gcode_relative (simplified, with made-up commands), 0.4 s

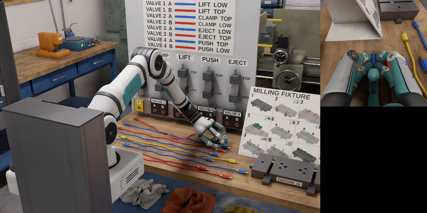R 683 -189 14, -4 -77 -64, -56 55 -62, 21, tips 0 -25 147, 23 -7 147, 6 8 145, 12 -17 93, -10 -4 145. Base. Camera -719 -664 799, 81 45 -38, 47 -88 -3

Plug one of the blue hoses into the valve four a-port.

G91 G1 X0.0 Y0.0 Z3.9 A0.0 B0.0 C0.0 S5.8
